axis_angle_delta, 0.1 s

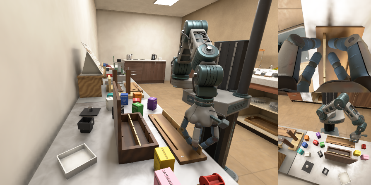R 449 245 49, 0 0 -100, 47 -88 0, 28, tips 0 -24 158, 24 0 158, 0 24 157, -23 0 158. Camera 870 507 376, -49 -82 -28, -86 51 2

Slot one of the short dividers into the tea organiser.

position: 0.0 0.0 0.0; rotation: 0.67 -0.75 0.02 0.1; gripper: 2.2; thumb: 0.0 0.6 0.0; index: -0.6 0.0 0.0; middle: 0.0 -0.4 0.0; ring: 0.6 0.0 0.0
